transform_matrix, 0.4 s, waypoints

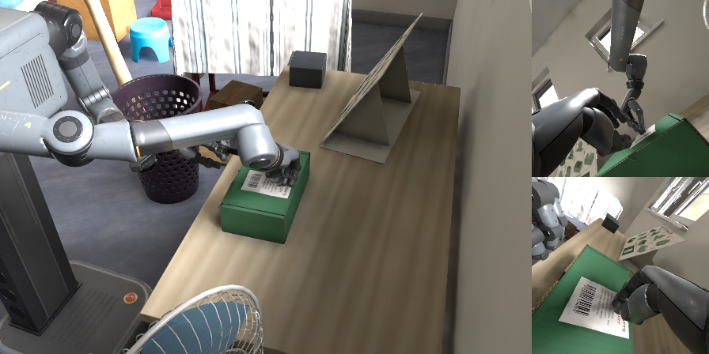R 680 142 102, 2 9 -100, 17 98 9, 0, tips 15 44 122, 24 50 124, 6 50 124, -13 51 121. L 531 128 137, 84 9 -53, -53 -4 -85, 22, tips 17 -28 124, 25 -66 125, 6 -66 124, -14 -66 121. Base. Camera 1008 -766 926, -28 71 -64, 93 36 -2
right matrix: -0.985 0.169 0.018 0.680 0.170 0.981 0.092 0.142 -0.002 0.094 -0.996 0.102; gripper: 0.000; thumb: 0.015 0.044 0.122; index: 0.024 0.050 0.124; middle: 0.006 0.050 0.124; ring: -0.013 0.051 0.121
left matrix: 0.100 -0.527 0.844 0.531 -0.995 -0.041 0.093 0.128 -0.014 -0.849 -0.528 0.137; gripper: 0.022; thumb: 0.017 -0.028 0.124; index: 0.025 -0.066 0.125; middle: 0.006 -0.066 0.124; ring: -0.014 -0.066 0.121
base: 0.000 0.000 0.000

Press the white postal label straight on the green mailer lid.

right matrix: -0.985 0.172 0.017 0.679 0.173 0.981 0.086 0.140 -0.002 0.088 -0.996 0.096; thumb: 0.020 0.067 0.111; index: 0.023 0.035 0.118; middle: 0.006 0.043 0.121; ring: -0.013 0.052 0.121
left matrix: 0.101 -0.530 0.842 0.536 -0.995 -0.042 0.093 0.130 -0.014 -0.847 -0.531 0.134; thumb: 0.016 -0.027 0.124; middle: 0.006 -0.065 0.125; ring: -0.014 -0.065 0.120
